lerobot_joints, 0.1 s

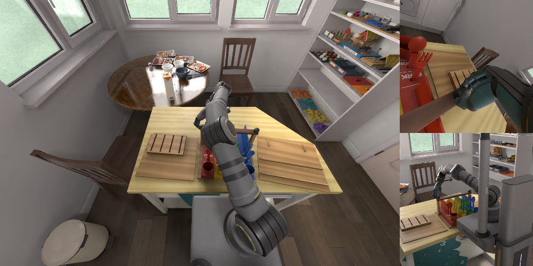R joints -32 60 -51 63 -107 -99 51, 522 145 174, -1 0 -100, -41 91 0, 21, tips 13 22 104, 18 56 105, 3 56 105. Torso joints 585. Base. Head 0 52. Camera 16 159 751, 62 0 -78, 0 -100 0
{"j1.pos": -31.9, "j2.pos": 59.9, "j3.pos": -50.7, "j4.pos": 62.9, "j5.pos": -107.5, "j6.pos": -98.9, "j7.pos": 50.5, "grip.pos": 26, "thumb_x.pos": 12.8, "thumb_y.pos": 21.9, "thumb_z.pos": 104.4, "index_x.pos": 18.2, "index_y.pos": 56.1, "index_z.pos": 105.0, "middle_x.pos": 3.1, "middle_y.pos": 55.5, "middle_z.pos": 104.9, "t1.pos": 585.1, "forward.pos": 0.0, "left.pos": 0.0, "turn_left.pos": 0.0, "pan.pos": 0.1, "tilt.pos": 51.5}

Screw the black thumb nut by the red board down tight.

{"j1.pos": -40.2, "j2.pos": 53.3, "j3.pos": -55.6, "j4.pos": 80.4, "j5.pos": -101.0, "j6.pos": -85.6, "j7.pos": 61.6, "grip.pos": 8, "thumb_x.pos": 13.9, "thumb_y.pos": 35.9, "thumb_z.pos": 100.6, "index_x.pos": 17.3, "index_y.pos": 48.0, "index_z.pos": 102.9, "middle_x.pos": 3.3, "middle_y.pos": 51.9, "middle_z.pos": 103.7, "t1.pos": 585.9, "forward.pos": 0.1, "left.pos": 0.0, "turn_left.pos": 0.0, "pan.pos": 0.1, "tilt.pos": 51.5}
